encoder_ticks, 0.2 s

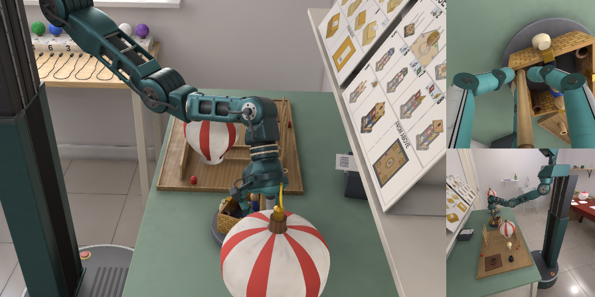R joints 33 57 46 -25 -74 -138, 574 -371 103, 0 3 -100, -27 96 3, 21, tips 0 -18 152, 16 9 152, -17 10 151. Torso joints 694. Base. Camera 504 -1227 838, -2 84 -54, 100 3 1
2424,2694,2576,1764,1207,478,21,0,-18,152,16,9,152,-17,10,151,694,0,0,2048

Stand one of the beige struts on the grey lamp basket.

2424,2694,2576,1763,1207,478,22,0,-20,152,16,10,152,-16,10,152,694,0,0,2048
